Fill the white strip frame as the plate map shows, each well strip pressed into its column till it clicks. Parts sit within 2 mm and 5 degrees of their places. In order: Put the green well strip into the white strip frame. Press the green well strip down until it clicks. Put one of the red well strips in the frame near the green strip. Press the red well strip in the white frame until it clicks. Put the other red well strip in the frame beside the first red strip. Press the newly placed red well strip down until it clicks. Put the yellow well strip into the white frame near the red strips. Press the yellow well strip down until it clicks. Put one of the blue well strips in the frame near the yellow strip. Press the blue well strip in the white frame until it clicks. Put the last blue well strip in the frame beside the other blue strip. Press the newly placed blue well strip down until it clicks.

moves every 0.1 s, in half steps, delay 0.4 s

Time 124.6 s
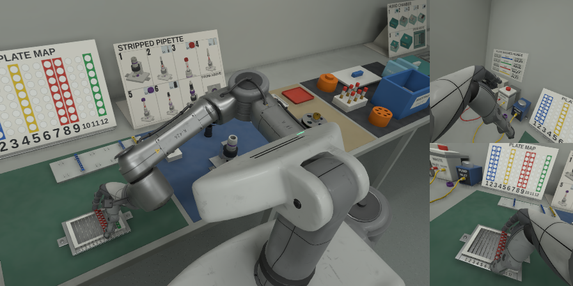C540 R443682377464591478450501587052t511504634i516598635m507547574r489545566e532608424 L392592342472562574595531509104t509510633i525388635m506387635r489387631e396590231

Rt499505500
Rt499505500
Rt499505500
Rt499502500i500498500
Rt500500501i500499500
Rt500499500i500501500
hold
Rt500499500i500502500
hold
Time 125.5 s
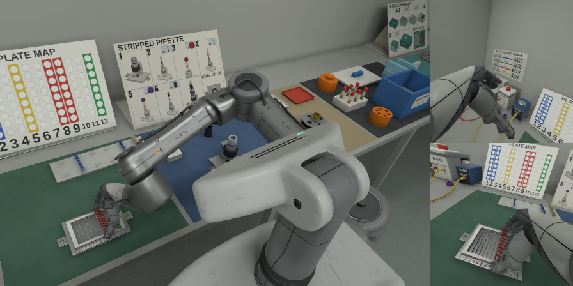C540 R443683377464591478450501587052t511504634i516598635m507547574r489545566e532608424 L392592342472562574595531509104t509510633i525388635m506387635r489387631e396590231

Rt499495500i500505500
Rt499494500i500507500m500500503r500499503
Rm500500504r500499504
Ri500502500m500500505r500499504
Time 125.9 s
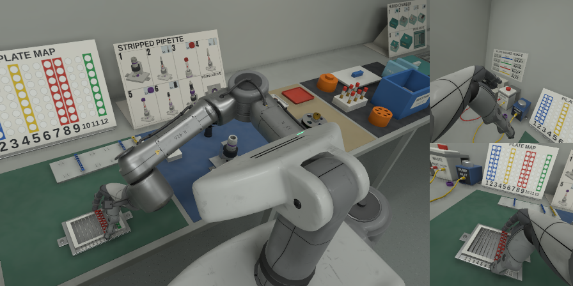C540 R443683377464591478450501587055t511502634i516599635m507547574r489545566e532608424 L392592342472562574595531509104t509510633i525388635m506387635r489387631e396590231

Rr500500503
hold
Rr500500501
R502496499m500500501
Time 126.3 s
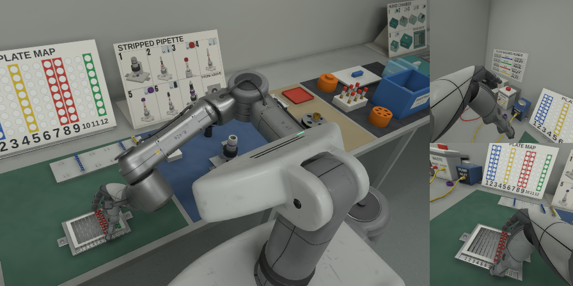C540 R443683377464591478450501587064t510496634i516606635m507547577r489544568e532608424 L392592342472562574595531509104t509510633i525388635m506387635r489387631e396590231

R502490499499500498500
R502480499
R506474492498500492500
R514474477498500484500
R520478461496500480500
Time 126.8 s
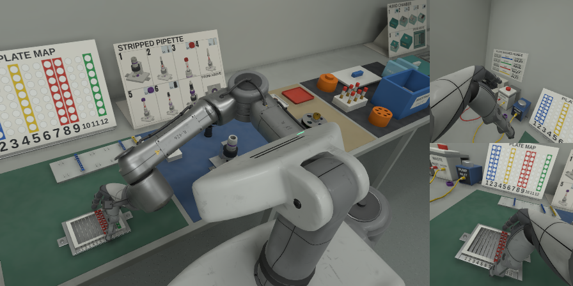C540 R443683377464591478450501587065t510496634i516606635m507547580r489544571e532608424 L392592342472562574595531509104t509510633i525388635m506387635r489387631e396590231

R525486449496498478500
R526494453495498481500
R520500467497498488500
R512504484498500494500
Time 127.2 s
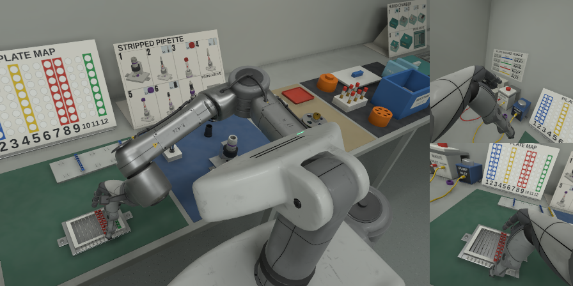C540 R445679375469592477451505587065t510496634i516606635m507547580r489544571e531604423 L392592342472562574595531509104t509510633i525388635m506387635r489387631e396590231

R506508492
R501510498
R502514499
R502514499
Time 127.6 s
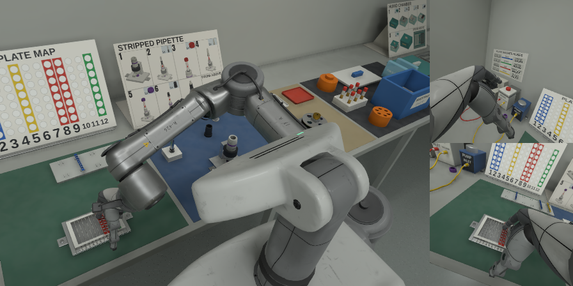C540 R449677366481595475451513586065t510496634i516606635m507547580r489544571e526601420 L391592342472562574595531509104t509510633i525388635m506387635r489387631e396590231

R502518499
R500518500
R500518500
hold
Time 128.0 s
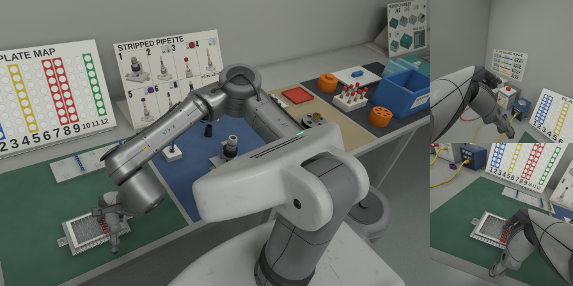C540 R450679365482595474451514586065t510496634i516606635m507547580r489544571e525602419 L392592342472562574595531509104t509510633i525388635m506387635r489387631e396590231

hold
hold
R502502499
R504488499
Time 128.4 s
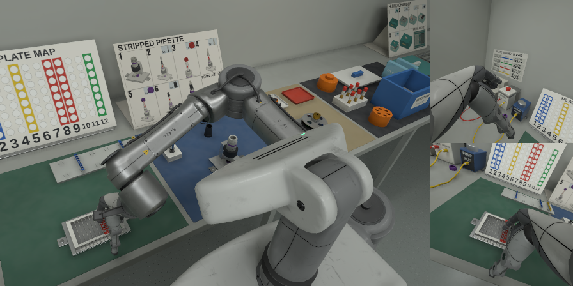C540 R450680365480595477451511587065t510496634i516606635m507547580r489544571e524603419 L392592341472562574595531509104t509510633i525388635m506387635r489387631e396590231

R502468501
R504452507
R505454534498500501500
R506464565501498502500
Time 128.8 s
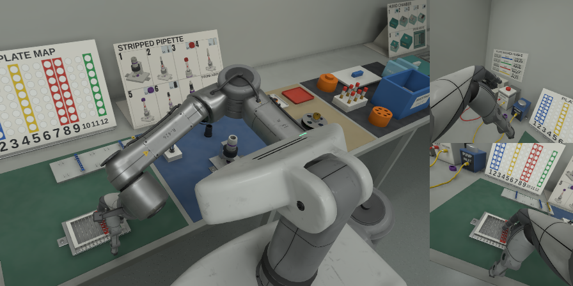C540 R450680366480595477451511587065t510496634i516606635m507547580r489544571e524602418 L392593342472562574595531509104t509510633i525388635m506387635r489387631e396590231

R507478591501498504500
R509488604502500506500
R508494608502500508500
R508496608502500508500
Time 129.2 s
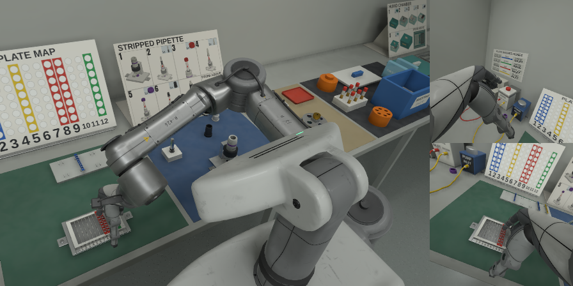C540 R450673368481595475451513586065t510496634i516606635m507547580r489544571e528598420 L392592342472562574595531509104t509510633i525388635m506387635r489387631e396590231

R507498606502500508500
R507500606502500508500
R508498608502500508500
R510498609502502508500
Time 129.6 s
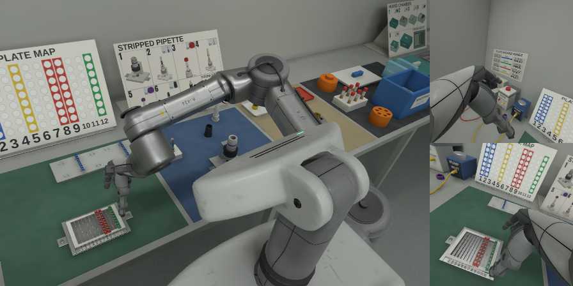C540 R451670389478595476450511586065t510496634i516606635m507547580r489544571e543597427 L392592342472562574595531509104t509510633i525388635m506387635r489387631e396590231

R510498607502502508500
R507500606502500508500
R507500606502500508500
R508502608502500508500e528516504
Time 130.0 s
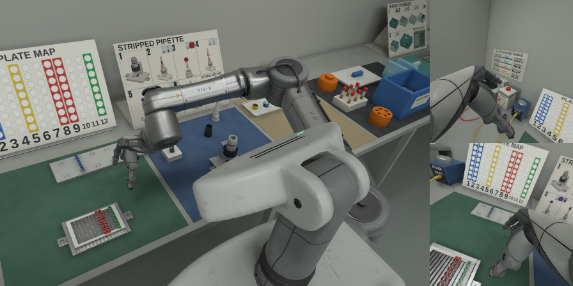C540 R451670411474594477449508586065t510496634i516606635m507547580r489544571e557600431 L392592342472562574595531509104t509510633i525388635m506387635r489387631e396591230

R508504602502500508500e518518503
R508508595502502508500e509526504
R506516579e505532503
R505522561501500504500e499534502
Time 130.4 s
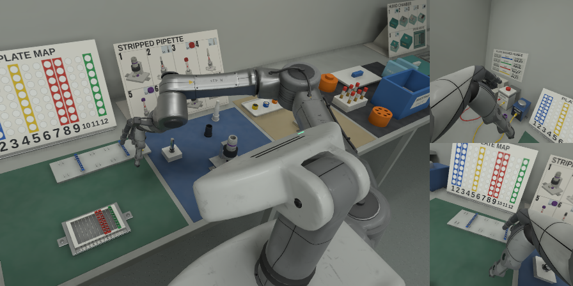C540 R452670433470593478449504586065t510496634i516606635m507547580r489544571e566604433 L392592342472562574595531509104t509510633i525388635m506387635r489387631e396591230

R503526532e496528501
R503528512e496526501
R502520499
R503512497
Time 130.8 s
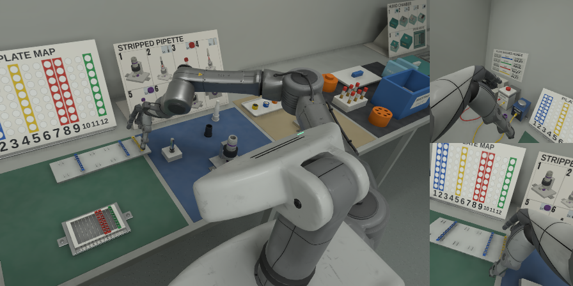C540 R453672453466592478450502586065t510496634i516606635m507547580r489544571e569608434 L392592342472562574595531509104t509510633i525388635m506387635r489387631e396591230

R503506497
R502502499
R502500499
hold
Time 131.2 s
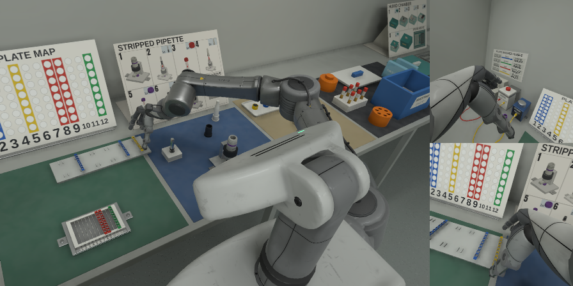C540 R453677458466591478449501586065t510496634i516606635m507547580r489544571e568613434 L392592342472562574595531509104t509510633i525388635m506387635r489387631e396591230

hold
R502510499
R502520499
R501524498
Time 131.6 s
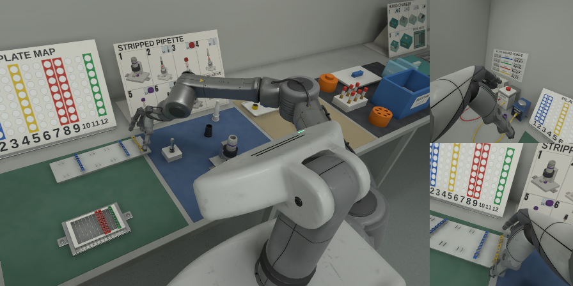C540 R453678457465591478449501586065t510496634i516606635m507547580r489544571e568614434 L392592342472562574595531509104t509510633i525388635m506387635r489387631e396591230

R501518498
R503512497
R504506499
hold
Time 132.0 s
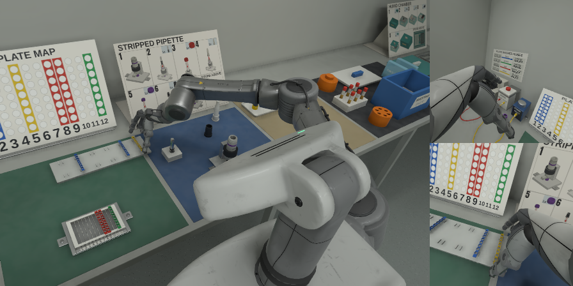C540 R453681457465591479449501586065t510496634i516606635m507547580r489544571e568615434 L392592342472562574595531509104t509510633i525388635m506387635r489387631e396591230

hold
hold
Rt501503500i500496500
Rt501507500i500492500
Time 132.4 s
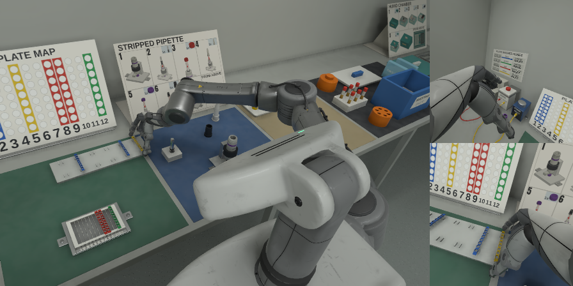C540 R453684457465591478449501586065t510496634i516606635m507547580r489544571e568616434 L392592342472562574595531509104t509510633i525388635m506387635r489387631e396591230

Rt502509500i500490500
Rt502510500i500495500
Rt501505500i500495500
Rt500503500m500500499
R502494499t499502501i500493501m500500497r500500497
R502486499i500494501m500500496
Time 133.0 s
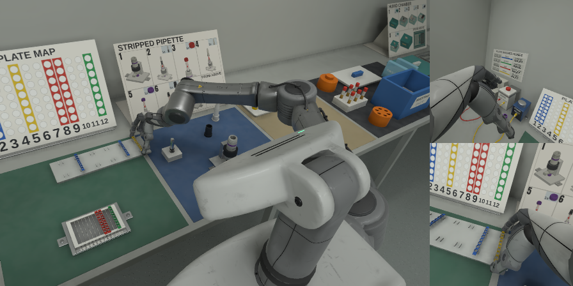C540 R453684457465591478449501586053t511503634i516598635m507547580r489544571e568616434 L392592342472562574595531509104t509510633i525388635m506387635r489387631e396591230

R501474498t500504501i500495501r500500497
R502458493t500506500i500497500m500500497r500501497
R499450475
R494450450
